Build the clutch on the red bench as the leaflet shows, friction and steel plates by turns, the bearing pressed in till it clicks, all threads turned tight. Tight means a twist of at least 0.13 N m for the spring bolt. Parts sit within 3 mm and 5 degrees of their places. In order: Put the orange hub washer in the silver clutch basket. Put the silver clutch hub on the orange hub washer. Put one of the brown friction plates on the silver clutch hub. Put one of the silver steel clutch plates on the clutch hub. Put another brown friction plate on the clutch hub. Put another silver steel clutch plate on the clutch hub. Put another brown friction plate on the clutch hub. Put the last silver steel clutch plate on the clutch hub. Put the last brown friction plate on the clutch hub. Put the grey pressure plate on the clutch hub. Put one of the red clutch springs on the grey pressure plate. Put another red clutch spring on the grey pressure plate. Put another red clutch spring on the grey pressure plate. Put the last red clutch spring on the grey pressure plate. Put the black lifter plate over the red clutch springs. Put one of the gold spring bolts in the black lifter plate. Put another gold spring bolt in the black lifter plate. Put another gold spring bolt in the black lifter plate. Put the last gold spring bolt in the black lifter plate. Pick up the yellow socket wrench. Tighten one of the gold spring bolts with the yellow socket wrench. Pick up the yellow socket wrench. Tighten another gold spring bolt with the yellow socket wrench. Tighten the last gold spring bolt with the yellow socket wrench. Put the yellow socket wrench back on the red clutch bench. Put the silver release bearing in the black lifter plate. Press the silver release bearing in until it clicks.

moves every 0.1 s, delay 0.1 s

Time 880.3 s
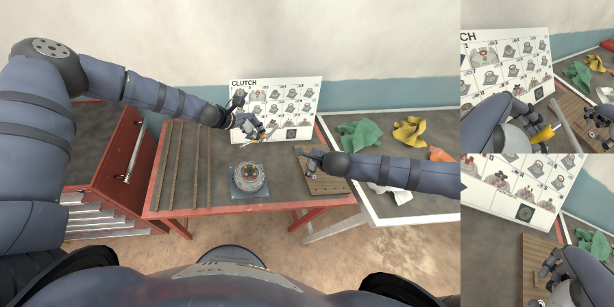C555 R581649335499600500541500591019t517523606i517571607m506544574r490540566l479539560e630562270 L528617352562572470465492407010t515466624i523440625m505441625r490458556l478458551e427536321

R530523493499504498500 L512519508509491514500e531499505
R521515495 L512523508509490514500e529514506
R510507497500500500500 L511526508508490514500e528522506
R503502499 L511527509508490514500e528524504
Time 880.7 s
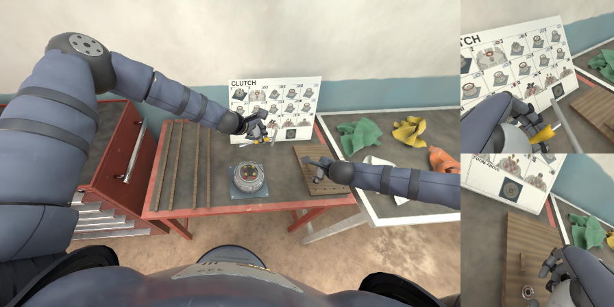C555 R591657333500600499544501590019t517523606i517571607m506544574r490540566l479539560e631564266 L533627356549587488479498402010t515466624i523440625m505441625r490458556l478458551e440540323

L511528509509490514500e530531503
L512528508509490515500e531534501
L513528508509491514500t501481493m500512494r500499500e532538498
L513529508509491514500e533541494
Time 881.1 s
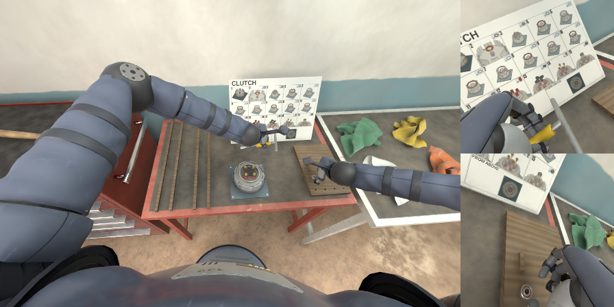C555 R591656333500600500544501590019t517523606i517571607m506544574r490540566l479539560e631564266 L537639361529595505492508401010t515466624i523440625m505441625r490457556l478458551e453553324

L512528509509490514500e535544490
L512528509509490514500e536545485
L512528509509491513500e539542481
L511526508508492512500e538538477
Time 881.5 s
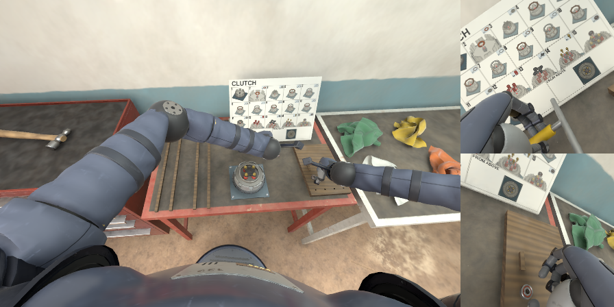C555 R591657333500600500544500590019t517523606i517571607m506544574r490540566l479539560e631564266 L541652365508598519504519402010t515466624i523440625m506441625r490457556l478458551e468572318

L507525505506494508500e528534478
L503523502504497504500e517530482
L500519501e508521488
L500514501e504515491
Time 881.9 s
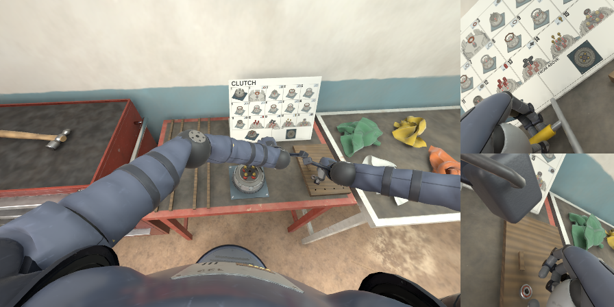C555 R591656333500600500544501590019t517523606i517571607m506544574r490540566l479539560e631564266 L543662367498597525507525403010t515466624i523440625m506441625r490457556l478458551e476584310

L500507501
hold
hold
hold
Lt500486496i499507498m500510496
